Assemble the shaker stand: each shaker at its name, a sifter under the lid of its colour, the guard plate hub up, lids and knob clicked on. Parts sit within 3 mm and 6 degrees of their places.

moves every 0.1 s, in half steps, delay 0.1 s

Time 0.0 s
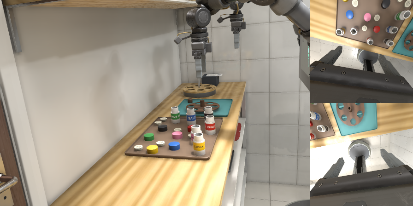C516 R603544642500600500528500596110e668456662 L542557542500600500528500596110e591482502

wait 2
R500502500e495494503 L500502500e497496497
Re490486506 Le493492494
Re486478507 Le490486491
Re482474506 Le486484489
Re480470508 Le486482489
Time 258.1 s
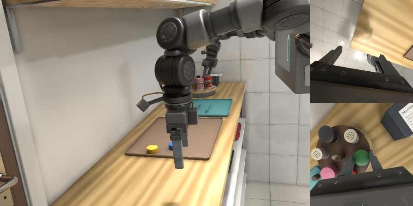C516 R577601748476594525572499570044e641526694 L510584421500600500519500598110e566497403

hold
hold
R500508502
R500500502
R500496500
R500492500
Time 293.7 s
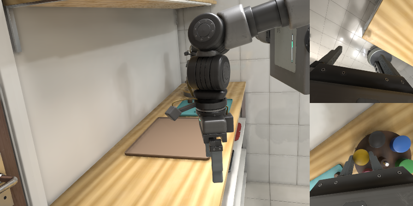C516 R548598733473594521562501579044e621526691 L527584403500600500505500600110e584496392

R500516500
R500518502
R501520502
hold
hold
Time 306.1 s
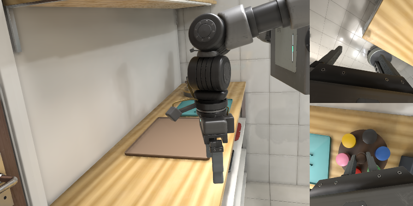C516 R563594740465594499497499600029e622524691 L527584402500600500505500600110e584496392

R502508500
R502500500
R502498500
R500494500
hold
hold
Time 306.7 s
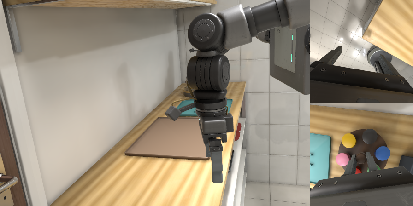C516 R563594740466594499496500600029e621524691 L527584403500600500505500600110e584496392

hold
R500498500
R500500500
hold
R502502500500500500510
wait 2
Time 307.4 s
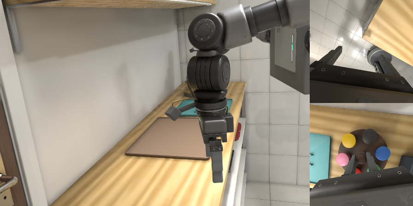C516 R563594740466594499496500600029e621524691 L527584403500600500505500600110e584496392

hold
hold
R498498500
hold
hold
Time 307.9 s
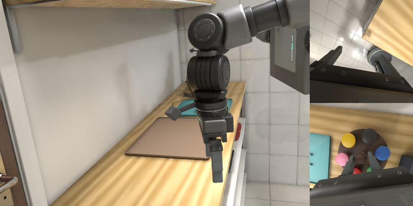C516 R563594740466594499496500600039e621524691 L527584403500600500505500600110e584496392

hold
R500500500500500500461
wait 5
R500498500
R500496500
R500494500
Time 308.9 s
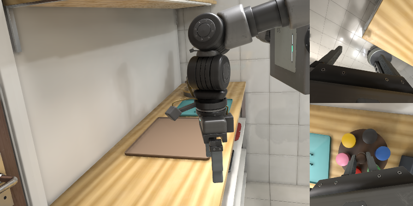C516 R563594740466594499496500600029e621524691 L527584403500600500505500600110e584496392

hold
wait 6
R500496500
R500498500500500500513
hold
hold
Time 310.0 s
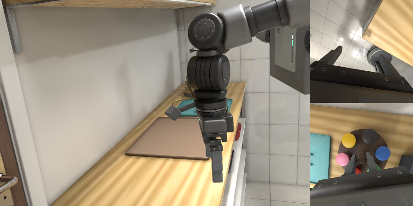C516 R563594740466594499496500600029e621524691 L527584403500600500505500600110e584496392

hold
hold
hold
R502482500
R500464498
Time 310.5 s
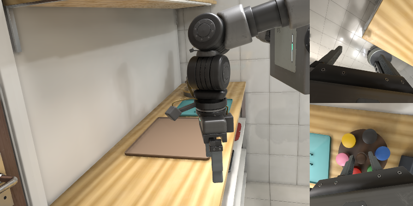C516 R563594740466594499496500600042e621524691 L527584403500600500505500600110e584496392

R499452494
R498456483
R493470457498500500500
R490486430
R486496409
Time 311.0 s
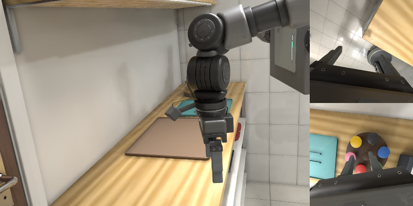C516 R561584734466594499496500600042e624521691 L527584403500600500505500600110e584496392

R485498396
R483500387
R482500385
R482502385
R483500387
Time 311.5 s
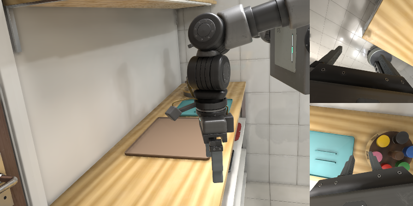C516 R557584707466594499497499600042e637525693 L527584403500600500505500600110e584496392

R484500390
R485502396
R486502409
R488502427
R491500451
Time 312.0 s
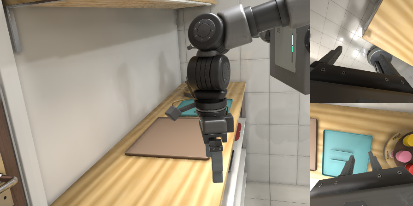C516 R553584682466594499497500600042e636525693 L527584403500600500505500600110e584496392

R495500468
R499500485
R501502494500500500500
hold
R500500500
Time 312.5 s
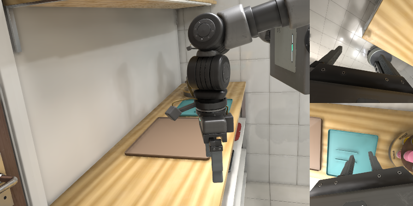C516 R552584676466594499497500600042e633524693 L527584403500600500505500600110e584496392

hold
hold
hold
hold
hold
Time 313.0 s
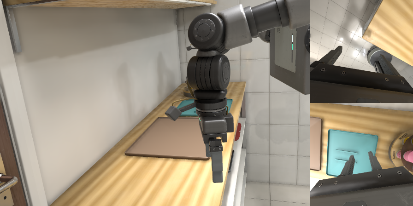C516 R552584676466594499496500600042e633524693 L527584403500600500505500600110e584496392

hold
hold
hold
hold
hold
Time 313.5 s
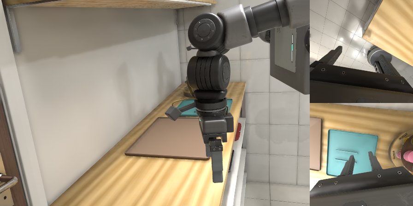C516 R552584676466594499496500600042e633524693 L527584403500600500505500600110e584496392

done
